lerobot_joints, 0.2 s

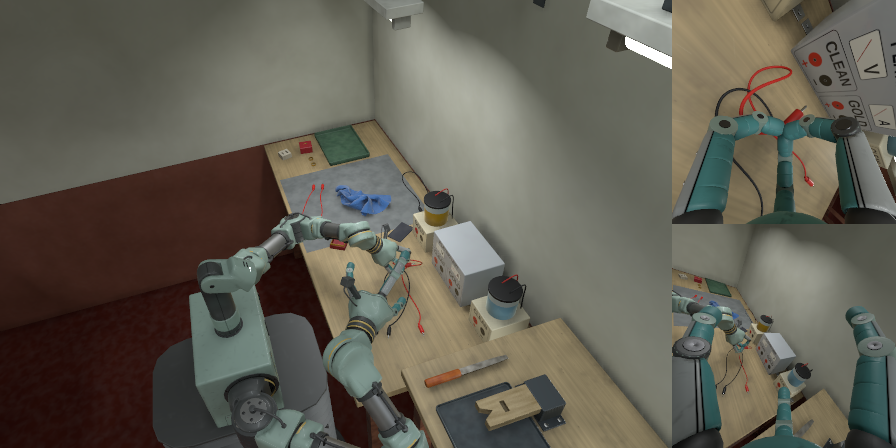R joints 89 42 -23 135 -126 87 -70, 394 -86 485, 61 79 -7, 79 -61 -1, 142, tips 0 -82 147, 71 41 147, -71 41 147. L joints 62 51 -53 114 -160 101 15, 593 271 81, 62 -6 -78, 78 -8 62, 2, tips 0 7 129, 9 -3 132, -9 -4 132. Torso joints 253. Base. Camera 149 -752 1285, 16 73 -67, 96 -28 -8
{"right_j1.pos": 89.4, "right_j2.pos": 42.3, "right_j3.pos": -22.7, "right_j4.pos": 135.4, "right_j5.pos": -126.1, "right_j6.pos": 87.3, "right_j7.pos": -69.6, "right_grip.pos": 100, "right_thumb_x.pos": 0.0, "right_thumb_y.pos": -81.8, "right_thumb_z.pos": 146.7, "right_index_x.pos": 70.7, "right_index_y.pos": 40.8, "right_index_z.pos": 146.7, "right_middle_x.pos": -70.7, "right_middle_y.pos": 40.8, "right_middle_z.pos": 146.7, "left_j1.pos": 62.1, "left_j2.pos": 50.8, "left_j3.pos": -52.8, "left_j4.pos": 113.7, "left_j5.pos": -160.4, "left_j6.pos": 100.6, "left_j7.pos": 15.0, "left_grip.pos": 1, "left_thumb_x.pos": 0.0, "left_thumb_y.pos": 7.1, "left_thumb_z.pos": 129.0, "left_index_x.pos": 9.1, "left_index_y.pos": -3.0, "left_index_z.pos": 132.5, "left_middle_x.pos": -9.2, "left_middle_y.pos": -3.6, "left_middle_z.pos": 132.3, "t1.pos": 252.7, "forward.pos": 0.0, "left.pos": 0.0, "turn_left.pos": 0.0}

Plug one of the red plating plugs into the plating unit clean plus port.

{"right_j1.pos": 89.4, "right_j2.pos": 42.3, "right_j3.pos": -22.7, "right_j4.pos": 135.4, "right_j5.pos": -126.1, "right_j6.pos": 87.3, "right_j7.pos": -69.6, "right_grip.pos": 100, "right_thumb_x.pos": 0.0, "right_thumb_y.pos": -81.8, "right_thumb_z.pos": 146.7, "right_index_x.pos": 70.7, "right_index_y.pos": 40.8, "right_index_z.pos": 146.8, "right_middle_x.pos": -70.7, "right_middle_y.pos": 40.8, "right_middle_z.pos": 146.8, "left_j1.pos": 64.4, "left_j2.pos": 49.3, "left_j3.pos": -60.0, "left_j4.pos": 106.8, "left_j5.pos": -161.8, "left_j6.pos": 94.3, "left_j7.pos": 22.6, "left_grip.pos": 0, "left_thumb_x.pos": 0.0, "left_thumb_y.pos": 5.5, "left_thumb_z.pos": 128.5, "left_index_x.pos": -0.8, "left_index_y.pos": 0.3, "left_index_z.pos": 125.5, "left_middle_x.pos": 0.3, "left_middle_y.pos": 0.0, "left_middle_z.pos": 125.5, "t1.pos": 252.3, "forward.pos": 0.0, "left.pos": 0.0, "turn_left.pos": 0.0}
